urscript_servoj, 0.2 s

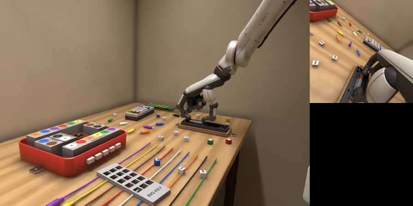R joints 1 37 100 49 33 -99, 693 92 27, -3 -1 -100, 75 66 -3, 25, tips 24 35 155, 24 99 156, 9 64 89, -14 60 79, -31 60 73. Torso joints 493. Base. Camera -55 529 281, 92 -32 -21, -33 -94 3
servoj([0.0172, 0.6403, 1.7435, 0.8607, 0.5683, -1.7290])
rq_move(208)
set_thumb([0.024, 0.035, 0.155])
set_index([0.024, 0.099, 0.156])
set_middle([0.009, 0.064, 0.089])
set_ring([-0.014, 0.060, 0.079])
set_little([-0.031, 0.060, 0.073])
set_torso([0.493])
set_base([0.000, 0.000, 0.0000])

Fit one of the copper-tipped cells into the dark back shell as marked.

servoj([0.0166, 0.6347, 1.7445, 0.8515, 0.5705, -1.7197])
rq_move(206)
set_thumb([0.024, 0.034, 0.155])
set_index([0.024, 0.100, 0.157])
set_ring([-0.015, 0.061, 0.079])
set_little([-0.031, 0.059, 0.073])
